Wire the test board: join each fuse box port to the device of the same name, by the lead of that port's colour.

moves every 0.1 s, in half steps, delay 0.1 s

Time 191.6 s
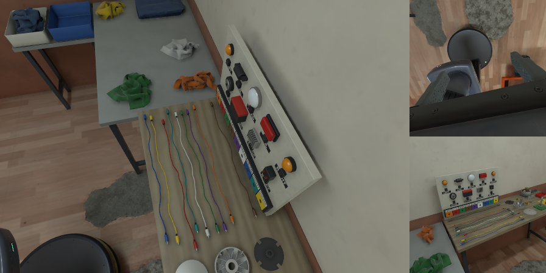C559 R400633218500600499547499412110e319578237

hold
B502501499
B508505497
B516510495
B524515493
B530520490
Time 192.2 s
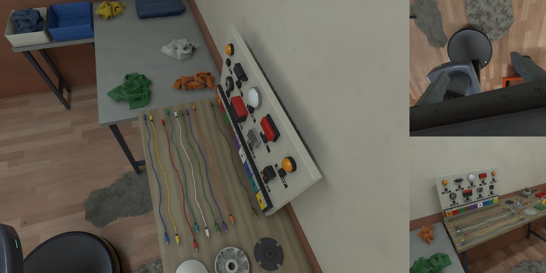C559 R402633221500600499547499412110e321578240

B537524487
B544527486
B549530485
B553533483
B556535481
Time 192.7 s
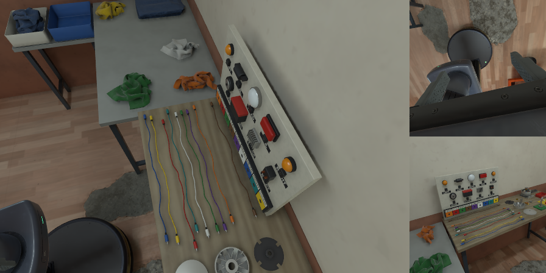C559 R416633240500600499542499409110e334578261

B559536480
B559537480
B560537480
B558536481
B557535482
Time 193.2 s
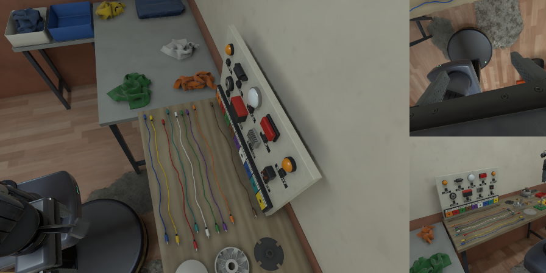C559 R436633265500600499535499406110e355578291

B553533483
B548531484
B543527485
B537523488
B531519490
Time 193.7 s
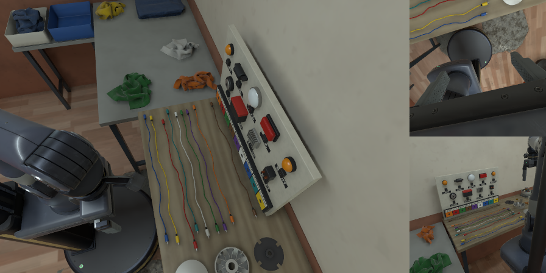C559 R454633285500600499529499404110e376578317

B524515492
B516511495
B508506497
hold
hold
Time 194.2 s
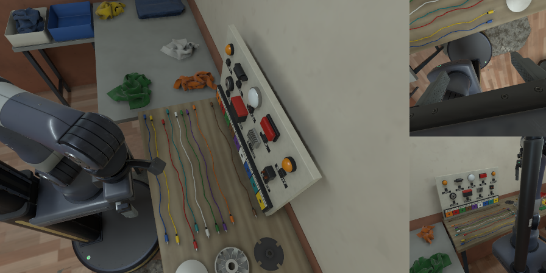C559 R461633292500600499527499404110e385578327

hold
hold
hold
R500502500
R500512500e500512500
R500524500e500526500
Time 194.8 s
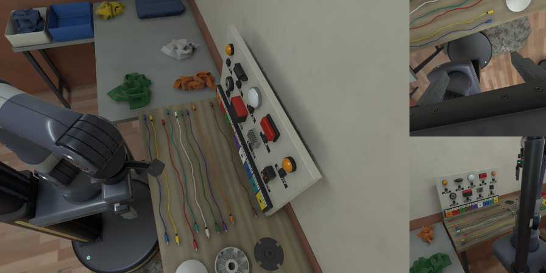C559 R460634291500600499527499404110e385578327

R500534500e500538500
R500542500e500542500
R501552498e500544500
R501554498e500544500
R500546500e500542500
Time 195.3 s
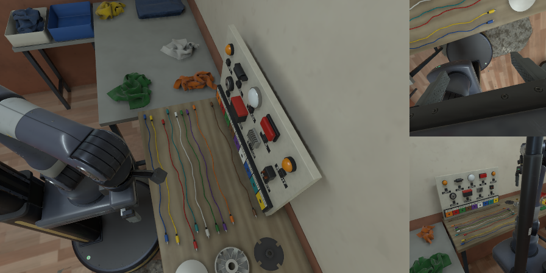C559 R461644291500600499527499404110e385587327

R500542500e500542500
R500540500e500542500
R500544500e500542500
R500540500e500540500
R500540500e500540500
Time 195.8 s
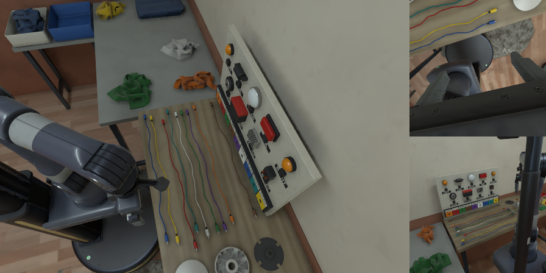C559 R461657291500600499527499404110e385599327

R500538500e500542500
R500540500e500542500
R501540498e500542500
R499542497e500542500
R500540500e500542500
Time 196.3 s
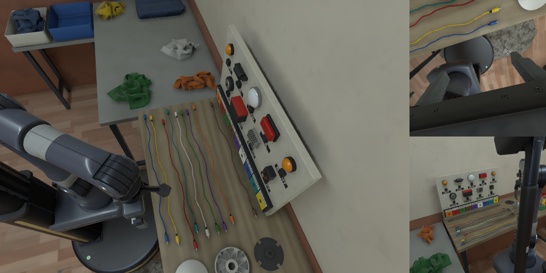C559 R461667291500600499527499404110e385610327

R500542500e500542500
R500540500e500542500
R500536500e500542500
R500526500e500540500
R500514500e500524500
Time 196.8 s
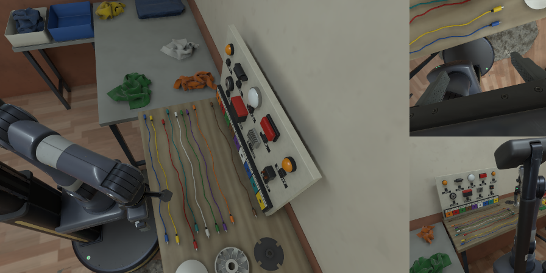C559 R461679291500600499527499404110e385621327

hold
hold
hold
hold
R506504522502496496460
R513510551502490492460
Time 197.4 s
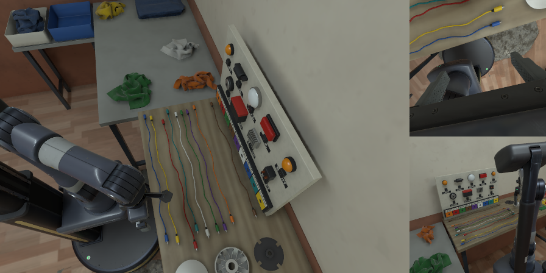C559 R461680291500600499527499404110e385624327

R520514579504486489460
R526516598505482487460
R528518607508480486460
R530520612509480484460
R531520610509480484462
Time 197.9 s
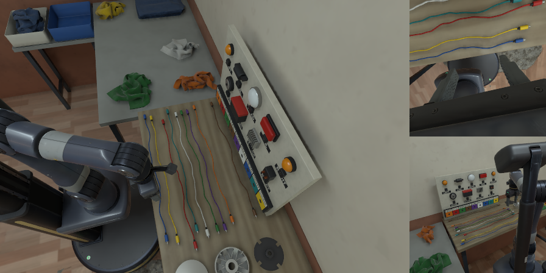C559 R466683310509600502538499408074e378625326

R529518609510480485500
R530518612510480485500
R530520612510480485500
R531520610512480486500
R529520609512480486500
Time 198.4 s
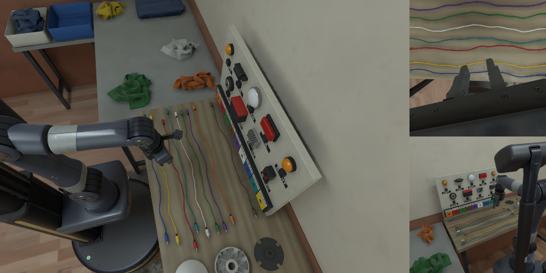C559 R475689343522597514556499417032e380625320

R529518609512480486500
R529518609514480487500
R533520611514480487500
R533520611514478487500
R533520611516478488500
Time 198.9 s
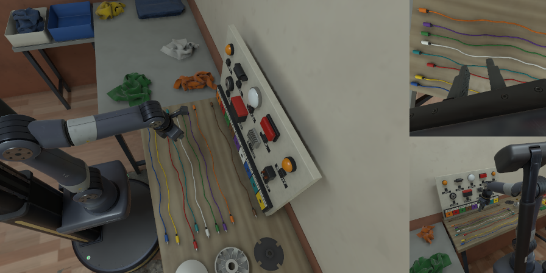C559 R483694372529591528570499429032e391624322

R531518610516480488500
R530518608516480488500
R531520610515480490500
R534522609516480491500
R537524607516480491500
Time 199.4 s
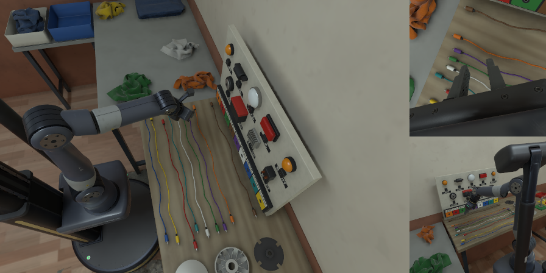C559 R490699399531584544582500442032e406625331

R544532599516480491500
R551540590516480491500
R561550572515482492500
R566556559515484494500
R559552539509490496500
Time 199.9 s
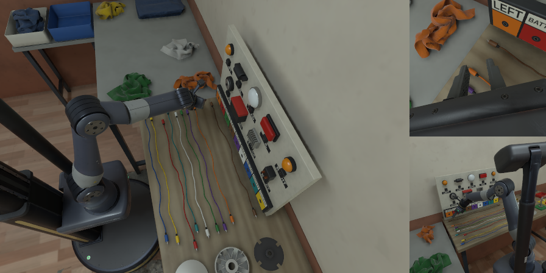C559 R502707426527575560591500459032e425633346

R546540520
R526522507
R510506499503500499500
hold
R499498497
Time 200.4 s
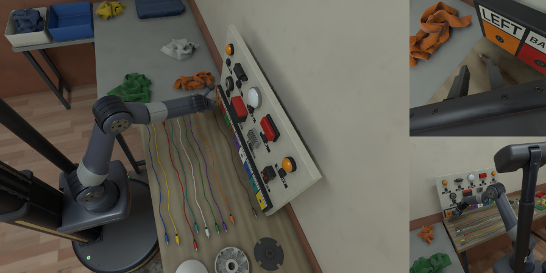C559 R513718434525571566593500464032e436640352

hold
hold
hold
R497496496
hold
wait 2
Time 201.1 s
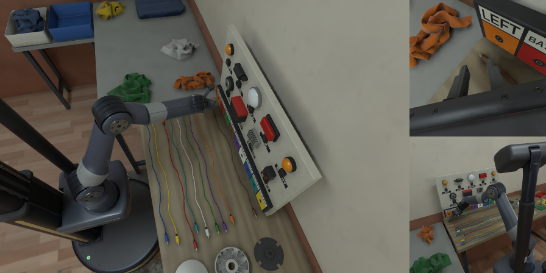C559 R513717433525571566593500464032e436640352

R512514495504502497500
R522530494506502497500
R524536502508502498500
R520534513508502498500
R515526519506502497500
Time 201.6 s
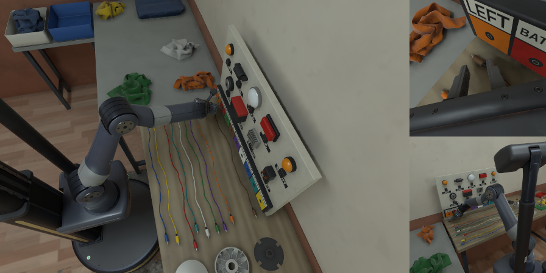C559 R518724434527567569593500463032e439642353

R508518518
R506512515
R503510511
R502506505
hold
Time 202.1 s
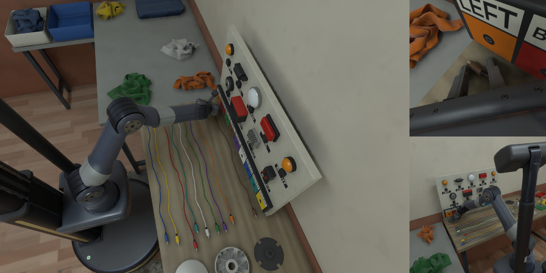C559 R520728438528566570593500462032e443646357

hold
R499502502500500500468
hold
hold
hold
R498502499
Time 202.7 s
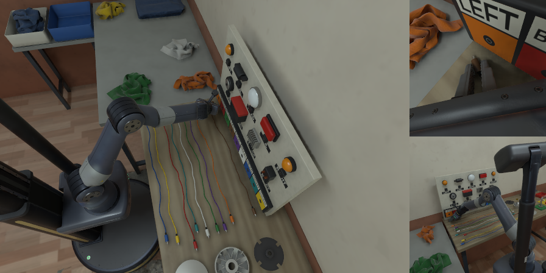C559 R520728438529565570593499462013e443647357

hold
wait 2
R490482481
R481462464499502502500
R470434459500510500500
R458422464500520500500
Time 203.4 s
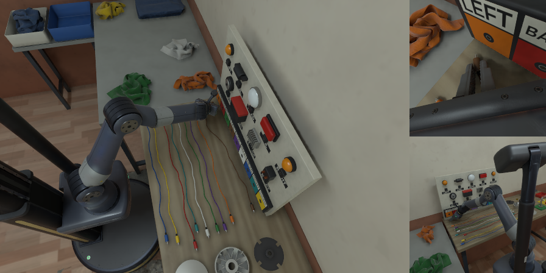C559 R518725435529566570592500462012e441643354

R450416466500530500500
R451422464500536500500
R460426453500538500500
R469434440499538502500
R485450423499538502500
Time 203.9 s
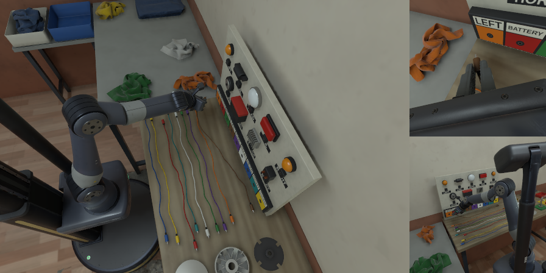C559 R506704425547565559578500438012e419630343

R500468411500540500500
R516482404500540500500
R525492404500540500500
R535502407500540500500
R542512414499540502500
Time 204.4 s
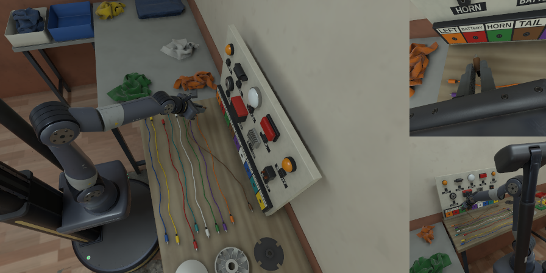C559 R507696402565565539552500414012e407625333

R560524428499534502500
R572534443500524500500
R568538471500514500500
R555534491
R531520501
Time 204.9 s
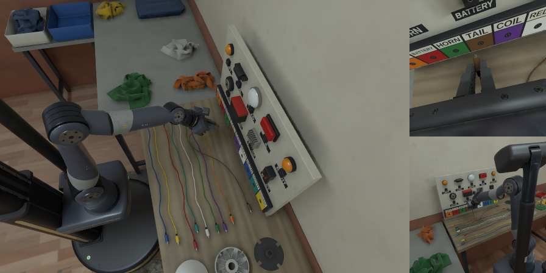C559 R521702386572566522529500404012e415627335

hold
hold
R498498499
R501502498
R505514498501500498500
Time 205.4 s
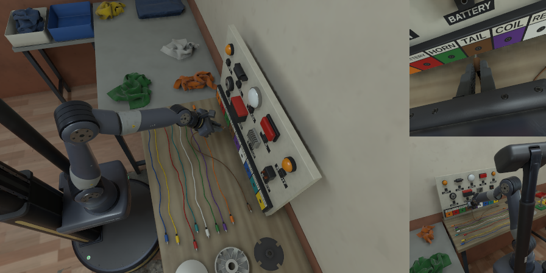C559 R526706386572566521528500404012e419629337

R513528498
R517536498
R519534499
R519520499501500498500
R520508502
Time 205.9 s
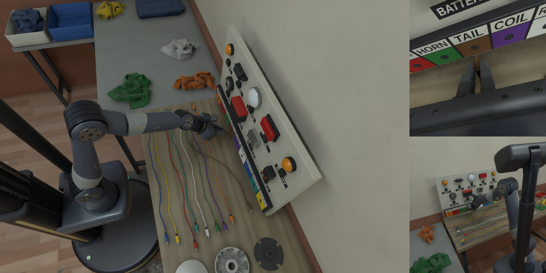C559 R530713386573565521528500404012e424631340

R517502502
R514500503
R514498503
R512500502
R514498503
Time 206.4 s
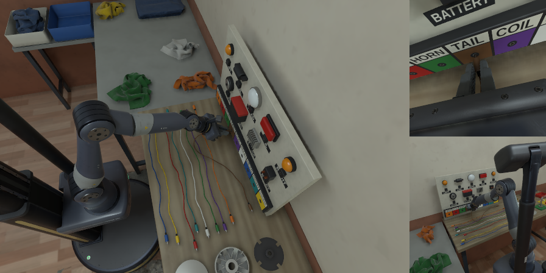C559 R535714387573565521528500404012e428633341

R519498503
R519498503
R519498503
R517498502
hold
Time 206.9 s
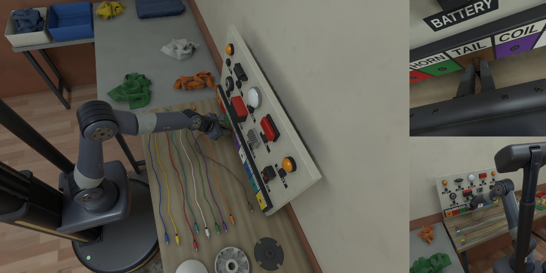C559 R537714388572566521528500404012e430634342

hold
R505498498
R496498495
R493498496
hold
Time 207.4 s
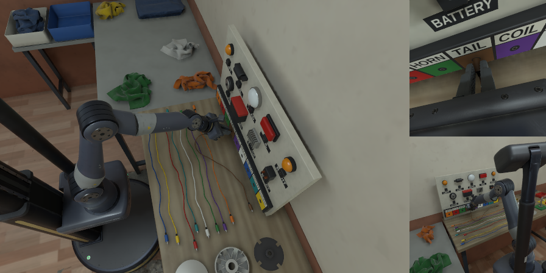C559 R537714388573565522528501404012e430633342

hold
R498498499500500500500
hold
hold
hold
R496498498500500500511
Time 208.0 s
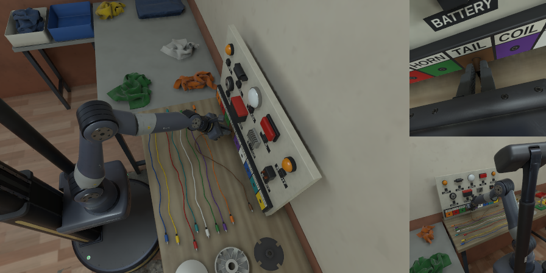C559 R537714388573564521528500404012e430633342

hold
hold
hold
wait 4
R501500498
hold
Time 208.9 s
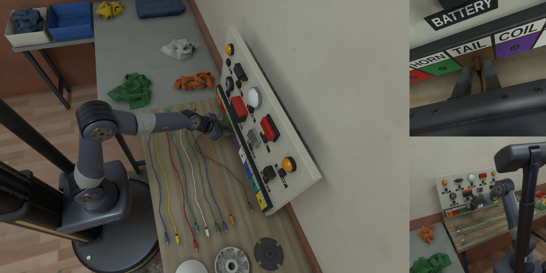C559 R536714388573565521528500404023e429633342

hold
hold
R480484491
R458468484
R438450480500502500500
R429442475499506502500
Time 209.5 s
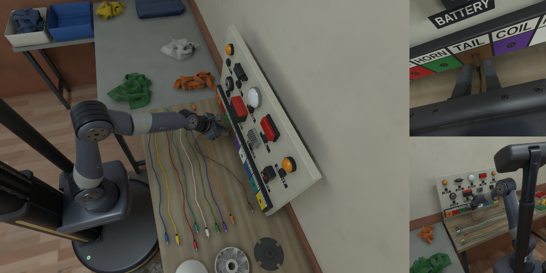C559 R533711386573564521528500404023e425631340

R432440463499514502500
R442446443499524502508
R470464417498530504500
R498484399500532504500
R518500391501532503500
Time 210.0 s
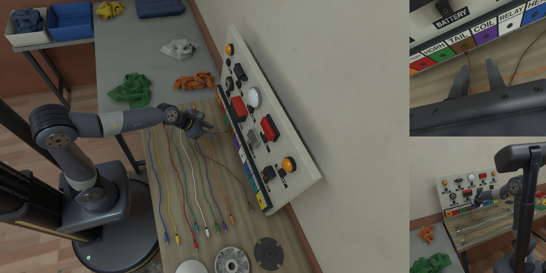C559 R517697373575566509512500401031e407625330

R526506394499532502500
R532510392498532504500
R532512392500532504500
R531512394501532503500
R531512396501530503500
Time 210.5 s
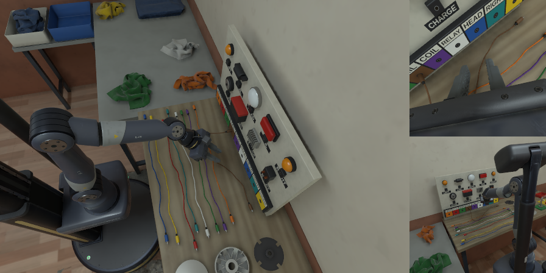C559 R524699344572568487483500401031e409625328

R532514395499530502500
R536516397499532502500
R543524405501532503500
R552536417501530503500
R562550440501528503500
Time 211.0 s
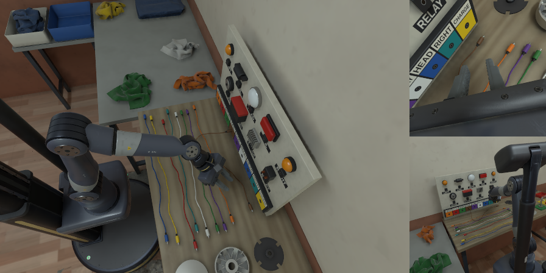C559 R533704317564570468456500410031e420628326

R567556466500524500500
R558552486500514500500
R541538500
R520520504
hold
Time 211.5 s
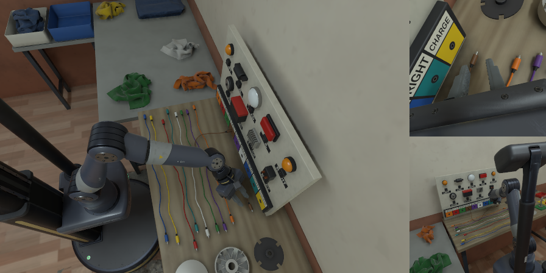C559 R549717308557571458441500419031e441637327

hold
hold
hold
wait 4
R508514498
R518528496
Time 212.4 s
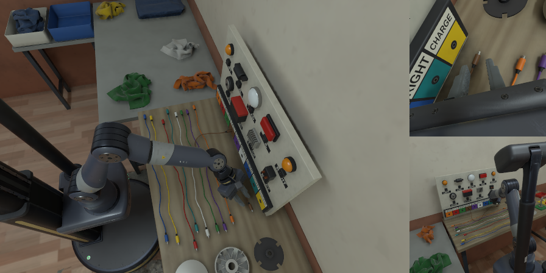C559 R549718309557571459441500419031e441638327

R524536490500502500500
R524530486
R519526485
R516518488
R510514490
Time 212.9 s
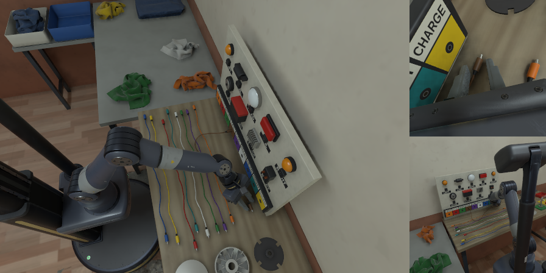C559 R555726306557571458441500419031e449643327

R509512491
hold
hold
R498502499500500500469
hold
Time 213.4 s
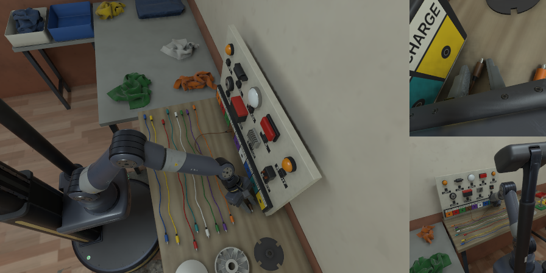C559 R557728305557571458441500419031e451645326

hold
hold
hold
hold
hold
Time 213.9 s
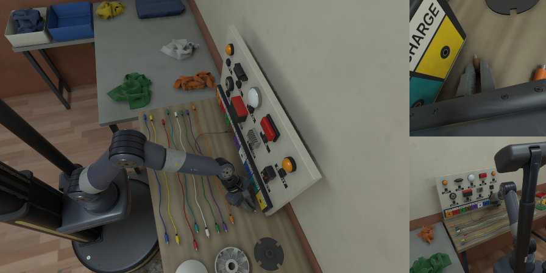C559 R557728305557571458441500420012e451645326

hold
R486484508
R472462519500498500500
R457432516500492500500
R451414507500484500500
R447404501501474498500
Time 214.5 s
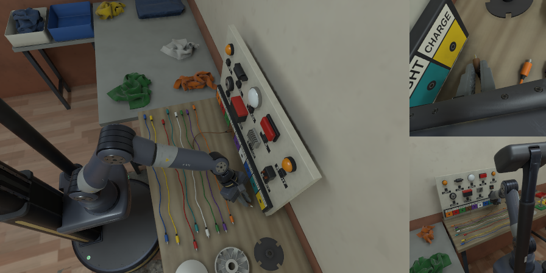C559 R551718308558571460444500417012e444639327

R449404502500468500500
R451402505500466500500
R453402511500466500500
R459402521500466500500
R464400528500466500500
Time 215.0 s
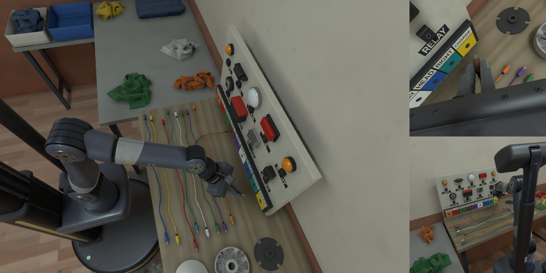C559 R537692310568570479471500404012e419628323

R470400538500464500500
R474402547500464500500
R479404555500464500500
R482404558500464500500
R490406561500464500500
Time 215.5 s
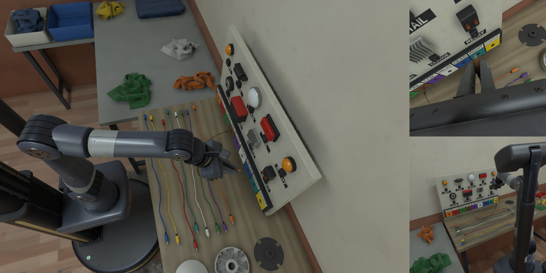C559 R530666322571570502503500400012e405625323

R502414563500466500500
R530428562500472500500
R554446559502480501500
R562472545502490501500
R553492529
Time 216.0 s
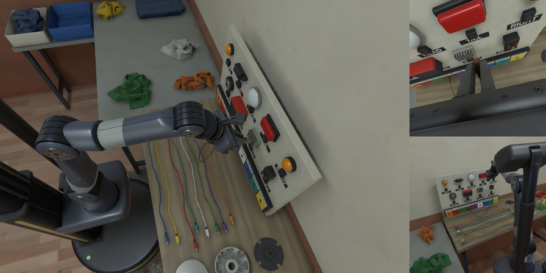C559 R537647338567571519528500404012e414626324

R530498512
R510500503
R499498497
hold
hold
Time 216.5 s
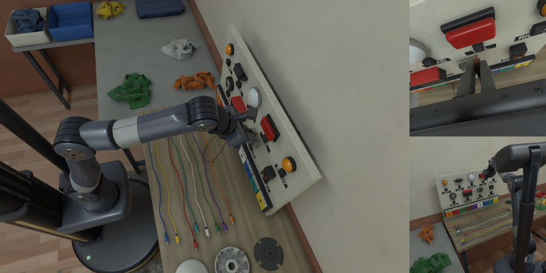C559 R543646341568571520528500404012e423629325

hold
hold
hold
hold
hold
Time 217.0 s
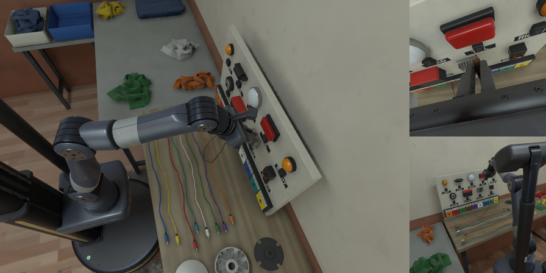C559 R543646341568571520528500404012e423629325

R505516496
R512532495
R514538496501500498500
R514534499
R516522500
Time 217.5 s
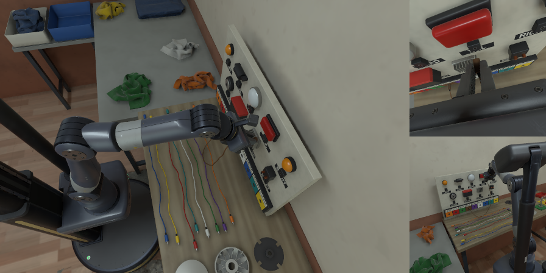C559 R545652340568571520528500404012e423629325

R519512503
R516502504
R514500503
R514498503
R514498503
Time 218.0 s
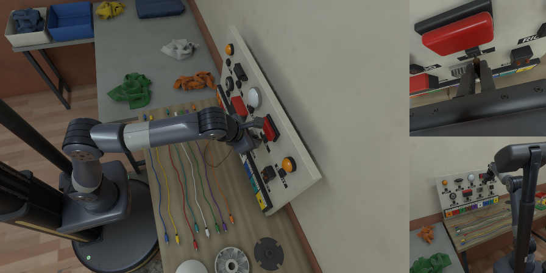C559 R550656341568571520528500404012e427630325

R516500504499500497500
R519502503
R519500503
R519500503
R520502502
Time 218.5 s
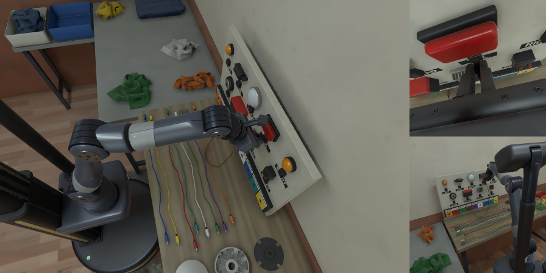C559 R552655342568571520528500404012e431632326

hold
R518502501
hold
R515502501
R505502498
R496502495
R494502494
hold
